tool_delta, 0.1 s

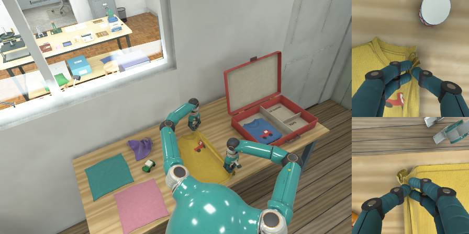R 226 1257 883, 1 100 1, -89 1 -46, 0, tips 0 -8 145, 12 5 146, -12 5 147. L 27 1260 1260, -1 100 1, 88 0 47, 0, tips 0 10 145, 12 -5 147, -12 -5 146. Base. Camera 1334, -6 67 74, 100 9 0

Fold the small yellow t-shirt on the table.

R500487512500500500500t500530481i500477487m500476486 L500514512500500500500t500470482i500525486m500522487 B500500500
